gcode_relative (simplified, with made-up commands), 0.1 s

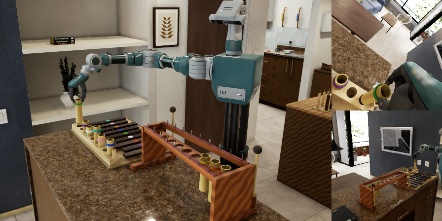R 337 -727 183, 0 0 -100, 88 -47 0, 16, tips 15 25 124, 15 67 125, 7 45 63, -10 41 57, -22 41 51. Base. Camera 1519 431 663, -83 -45 -32, -48 88 1

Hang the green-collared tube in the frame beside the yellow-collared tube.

G91 G1 X-9.0 Y6.4 Z7.3 A0.0 B0.0 C0.5 S0.3
